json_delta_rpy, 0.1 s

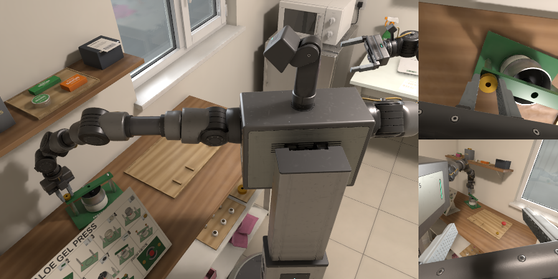R 374 -234 556, -4 99 -15, 92 10 38, 110. L 100 889 145, 0 0 -100, 77 -64 0, 28. Base. Camera -723 218 1156, 74 6 -66, 2 -100 -7

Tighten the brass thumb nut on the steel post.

{"left": {"rotation": {"roll": 0.0, "pitch": 0.0, "yaw": -12.9}, "grip": 0.19}}
